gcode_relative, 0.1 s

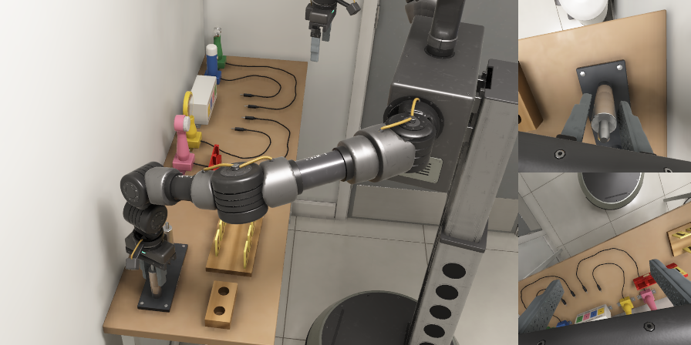R 361 -138 415, 0 0 -100, 0 100 0, 110. L 576 501 82, 0 0 -100, 98 -20 0, 34. Base. Camera 36 1358 1239, 24 -73 -64, -95 -33 2

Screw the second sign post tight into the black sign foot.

T2 G91 G1 X-0.2 Y-0.4 Z-0.2 A0.0 B0.0 C11.9 S34.2
